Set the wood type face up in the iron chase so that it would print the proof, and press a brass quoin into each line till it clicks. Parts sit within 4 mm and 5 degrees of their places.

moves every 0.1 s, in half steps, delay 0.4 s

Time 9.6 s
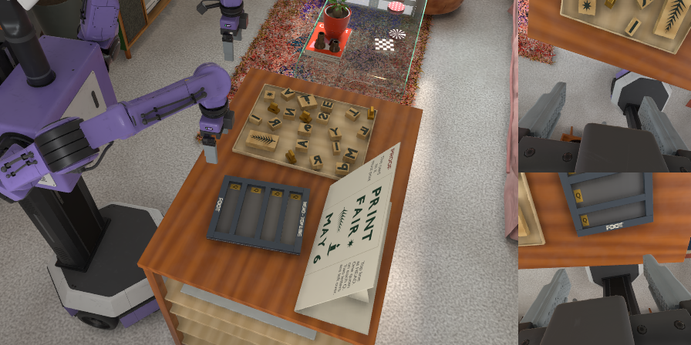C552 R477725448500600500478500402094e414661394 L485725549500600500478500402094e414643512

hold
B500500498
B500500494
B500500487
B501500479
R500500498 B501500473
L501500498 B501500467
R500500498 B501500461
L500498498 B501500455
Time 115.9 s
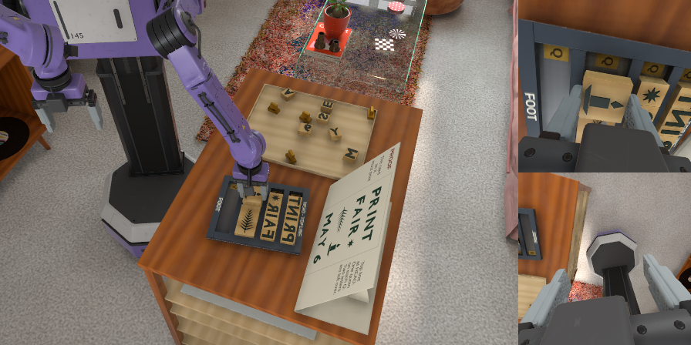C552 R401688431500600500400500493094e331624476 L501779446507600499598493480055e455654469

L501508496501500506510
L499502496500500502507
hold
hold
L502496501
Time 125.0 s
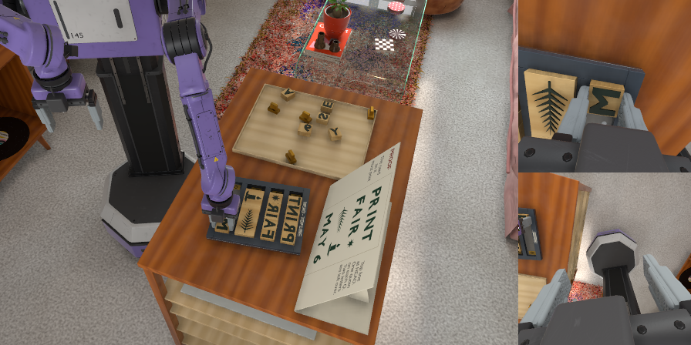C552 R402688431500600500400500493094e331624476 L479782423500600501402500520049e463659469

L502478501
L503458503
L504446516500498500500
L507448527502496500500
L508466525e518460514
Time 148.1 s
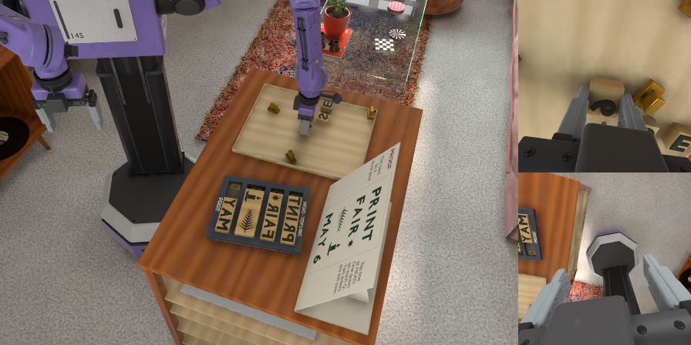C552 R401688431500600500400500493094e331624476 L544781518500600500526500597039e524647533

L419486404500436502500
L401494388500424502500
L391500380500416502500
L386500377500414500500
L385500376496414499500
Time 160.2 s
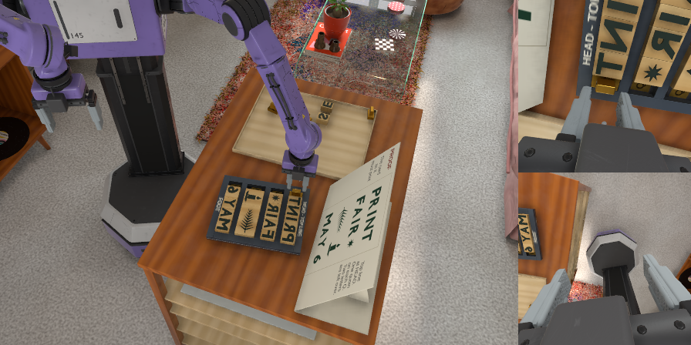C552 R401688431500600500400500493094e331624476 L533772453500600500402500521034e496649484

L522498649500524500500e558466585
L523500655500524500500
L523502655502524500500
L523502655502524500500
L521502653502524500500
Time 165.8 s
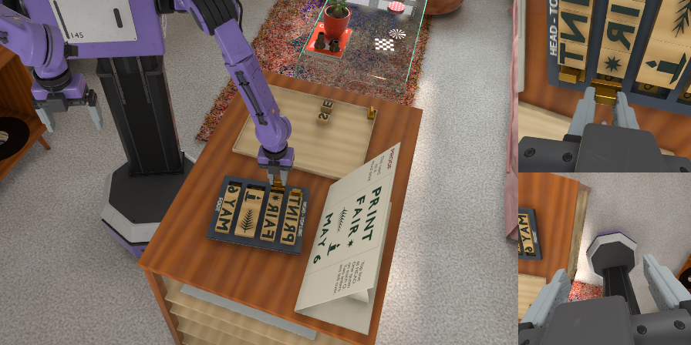C552 R401688431500600500400500493094e331624476 L519772454510599498403511520025e479643477

L496516499500500502500
L494514501501500506500
L499516502503500514500
L502518501502500518500
L502520501502500516500
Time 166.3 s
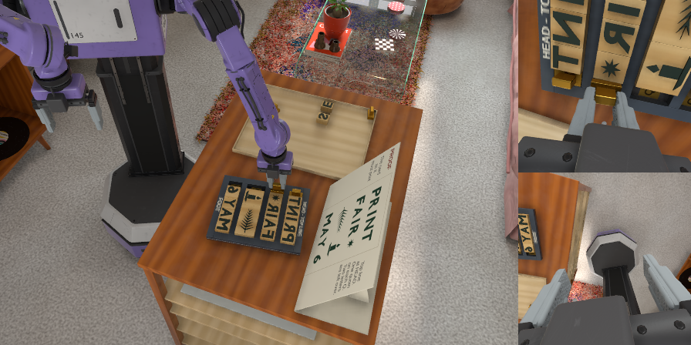C552 R401688431500600500400500493094e331624476 L519776454510599498403510520025e480647476

L502520501
L500516500
L500518502
L500520502
hold
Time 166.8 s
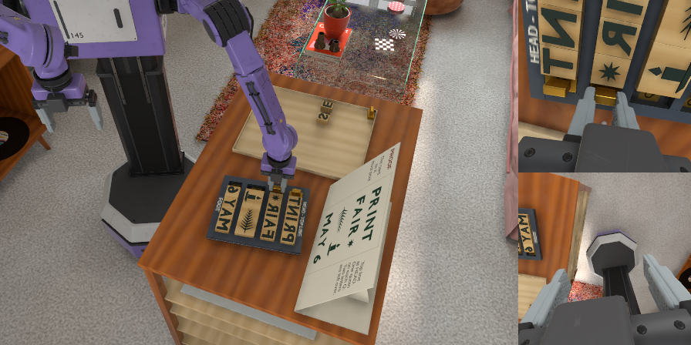C552 R401688431500600500400500493094e331624476 L519780454500600500402500520025e486651477

hold
hold
hold
L500504502
L500494502
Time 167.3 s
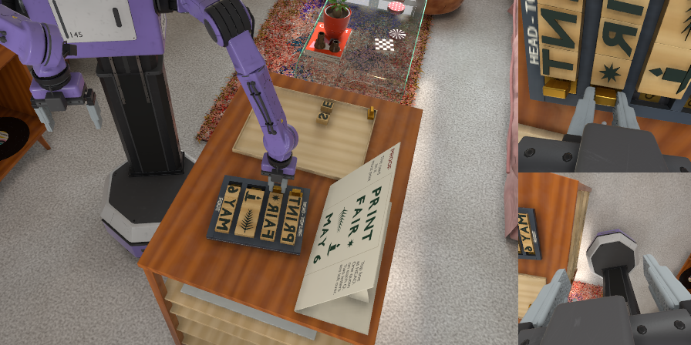C552 R401688432500600500400500493094e331624476 L519780454500600499402501520026e487652477

L500492502
hold
hold
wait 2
L500492500502500500510
L500492500502500500509
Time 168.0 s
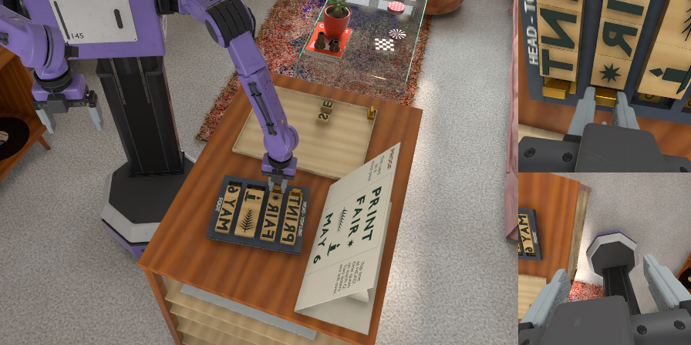C552 R401688431500600500400500493094e331624476 L519780454500600499402500520025e486651477

L499494502
L499500502500500500500
L500500500
L500482500
L499464502
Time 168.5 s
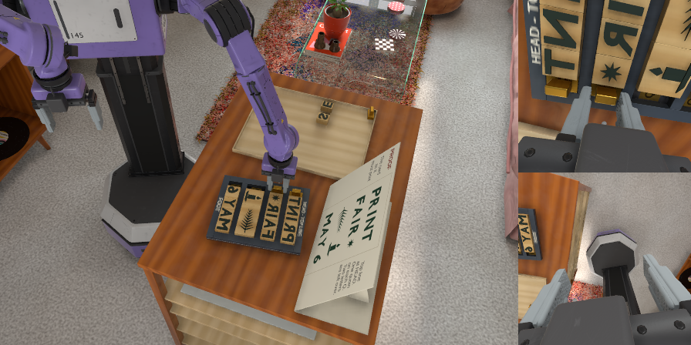C552 R401688431500600500400500493094e331624476 L519779454500600500402500520034e486651477

L497454515500502500500
L497456532500504500504
L501466564500508500500
L502478592500510500500e531454542
L502490625500514500500
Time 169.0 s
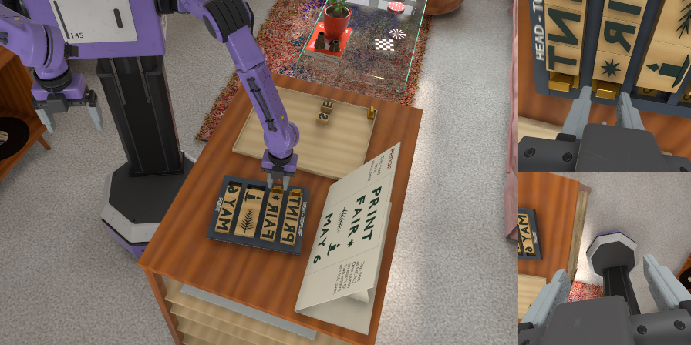C552 R401688431500600500400500493094e331624476 L519776454500600500402500520034e485648478

L501496650502518500500
L499498665502520500500
L497500667500522502500
L497500667500522502500
L497502667500520502500
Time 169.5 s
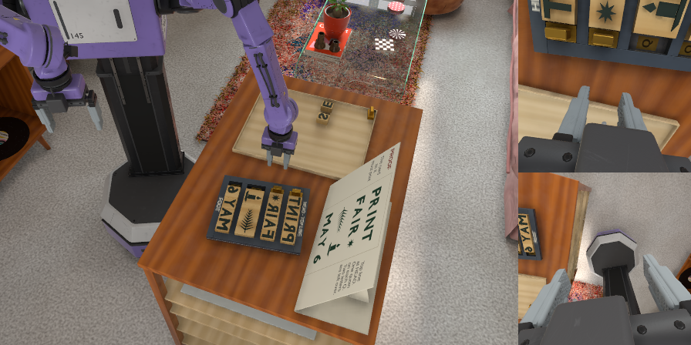C552 R401688431500600500400500493094e331624476 L520770476501600500404501529038e494636489

L498502669502520500500
L498502661502520500500
L495502625502516500500
L497500583502510500500
L501500555502506500500
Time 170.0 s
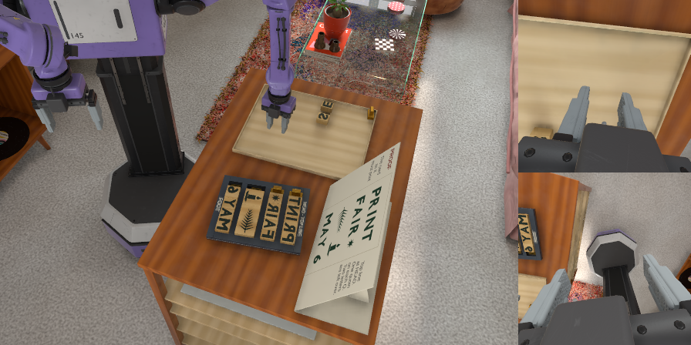C552 R401688431500600500400500493094e331624476 L520770513500600499410500544038e512631517

L503500545502504500500
L502500541502504500500e503500522
L502500543502504500500e503500512
L501500545502506500500e501500504
L500500551500506500500e502502501
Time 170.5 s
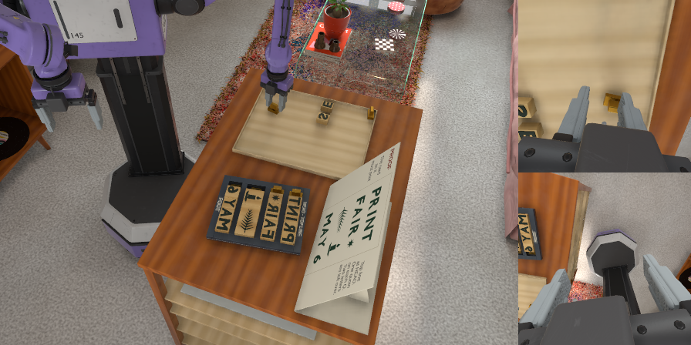C552 R401688431500600500400500493094e331624476 L519770533500600500414500552038e516631534

L499498546500506500500e502502500
L499498529e502500500
hold
hold
hold
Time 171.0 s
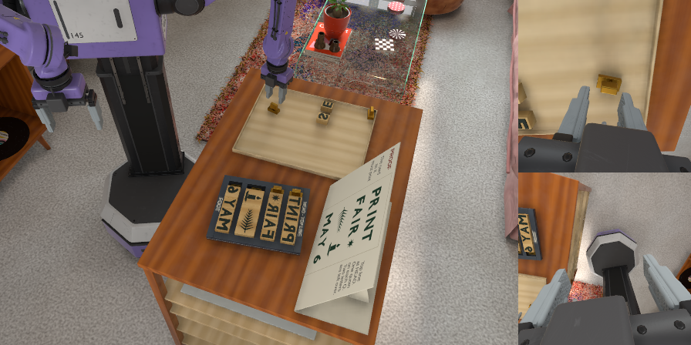C552 R401688431500600500400500493094e331624476 L520770543500600500416500555038e517631536

hold
hold
L500524500
L500548500e525554449
L500562500e529570440
L500556500
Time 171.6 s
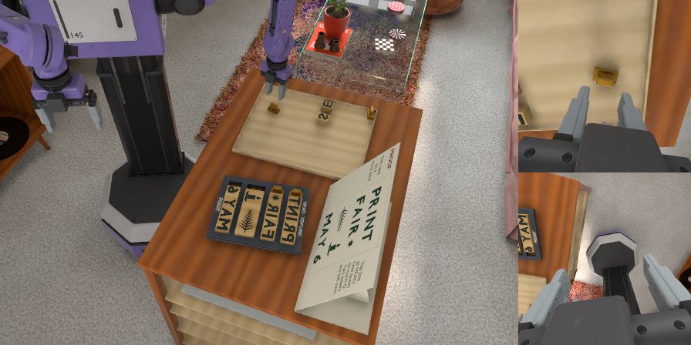C552 R401688431500600500400500493094e331624476 L520770544500600500417500556038e517631536

L500538500
L498520500
L498508500
L500502500500500500462
L500502500
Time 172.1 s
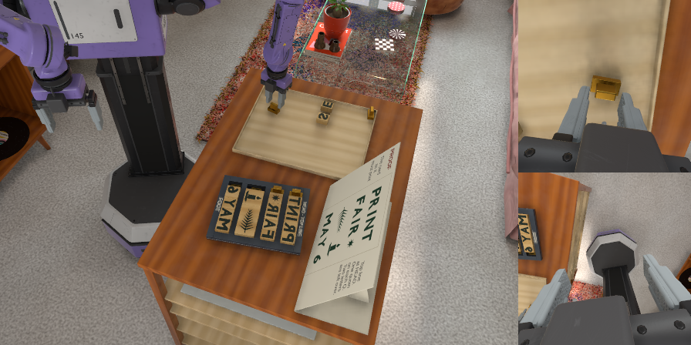C552 R401688431500600500400500493094e331624476 L520781544500600500417500556038e522643527

hold
hold
L500496500
L500472500
L500446498e475446492
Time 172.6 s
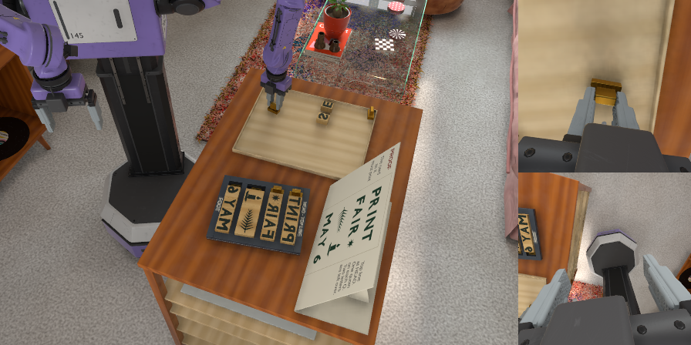C552 R401688431500600500400500493094e331624476 L519782544500600500417500556025e522645527

L497430486500498498500e464434478
L493432471500496500500e456436463
L487450439500492500500e457448457
L483468412500490500500
L477484380500486500500
L471492357500482500500
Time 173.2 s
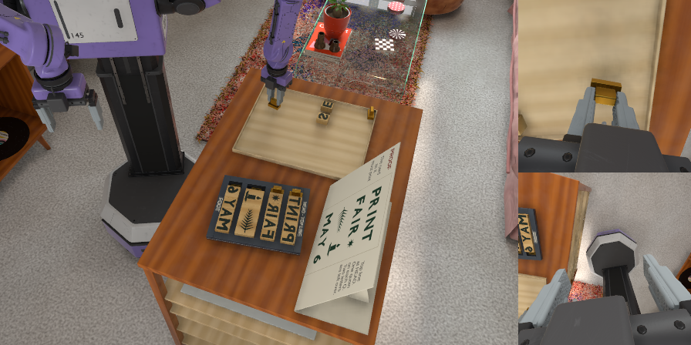C552 R401688431500600500400500493094e331624476 L519773543500600500417500555025e516634524

L468498343498480500500
L467498339498480500500
L469498339498480499500
L471498338497480497500
L469500337497480495500
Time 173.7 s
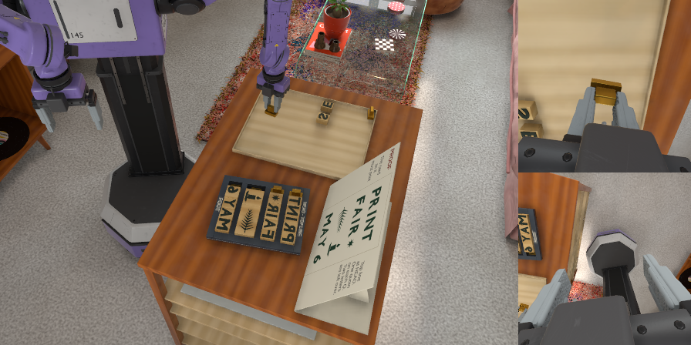C552 R401688431500600500400500493094e331624476 L515767520501600501411500546025e507628511

L469500339496480493500
L470504349496480493500
L473510364496482491500
L480520394496486493500
L487524423496490493500
